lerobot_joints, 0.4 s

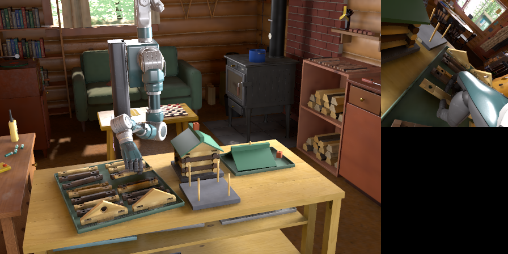R joints 1 0 125 119 28 -93 -44, -71 -522 32, 2 0 -100, 28 -96 0, 9, tips 17 30 107, 18 63 108, 6 44 64, -10 42 57, -22 41 52. Torso joints 735. Base. Camera -158 -2134 810, 19 92 -34, 98 -20 -2
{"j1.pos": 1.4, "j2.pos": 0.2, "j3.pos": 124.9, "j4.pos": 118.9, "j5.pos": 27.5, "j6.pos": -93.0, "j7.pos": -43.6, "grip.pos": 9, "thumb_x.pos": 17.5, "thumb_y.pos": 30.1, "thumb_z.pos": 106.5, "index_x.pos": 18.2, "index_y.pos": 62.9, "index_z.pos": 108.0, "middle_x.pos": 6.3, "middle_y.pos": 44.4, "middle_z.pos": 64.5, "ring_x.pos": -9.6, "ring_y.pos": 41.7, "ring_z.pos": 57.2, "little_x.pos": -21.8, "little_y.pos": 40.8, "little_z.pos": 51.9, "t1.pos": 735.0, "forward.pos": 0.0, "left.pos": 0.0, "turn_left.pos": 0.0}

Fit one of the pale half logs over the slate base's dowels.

{"j1.pos": 12.5, "j2.pos": 9.3, "j3.pos": 133.5, "j4.pos": 119.1, "j5.pos": 17.9, "j6.pos": -98.7, "j7.pos": -57.8, "grip.pos": 0, "thumb_x.pos": 17.5, "thumb_y.pos": 32.7, "thumb_z.pos": 105.2, "index_x.pos": 17.9, "index_y.pos": 59.2, "index_z.pos": 106.3, "middle_x.pos": 6.2, "middle_y.pos": 44.6, "middle_z.pos": 65.1, "ring_x.pos": -9.7, "ring_y.pos": 41.1, "ring_z.pos": 57.5, "little_x.pos": -21.6, "little_y.pos": 40.8, "little_z.pos": 51.8, "t1.pos": 734.1, "forward.pos": 0.0, "left.pos": 0.0, "turn_left.pos": 0.0}
